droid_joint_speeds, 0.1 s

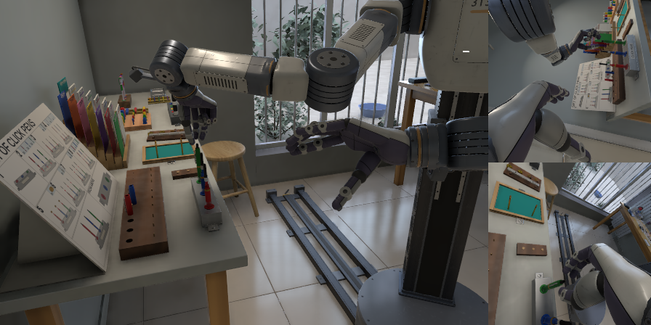R joints 69 12 80 75 -103 -99 89, 331 -647 161, 1 0 -100, -100 -5 -1, 23, tips 15 28 124, 24 66 125, 6 66 125, -10 40 64, -21 39 59. L joints 53 -6 -61 63 108 -32 -110, 563 -298 208, 48 -71 -52, 51 71 -49, 96, tips 15 12 123, 21 -106 124, 4 -106 125, -13 -107 122, -28 -104 102. Torso joints 716. Base. Camera 1085 -207 453, -85 -35 -39, -36 93 -4

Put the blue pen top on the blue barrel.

[-0.17, -0.41, -0.11, 0.72, 0.53, 0.95, -1.80, 0.76, 0.000, 0.000, 0.000, 0.000, 0.000, 0.000, 0.000, 0.000, 0.000, 0.000, 0.000, 0.000, 0.000, 0.000, 0.000, 0.00, 0.01, 0.00, 0.01, 0.00, 0.00, 0.00, 0.00, 0.000, 0.000, 0.000, 0.000, 0.000, 0.000, 0.000, 0.000, 0.000, 0.000, 0.000, 0.000, 0.000, 0.000, 0.000, 0.000, 0.000, 0.000, 0.00]
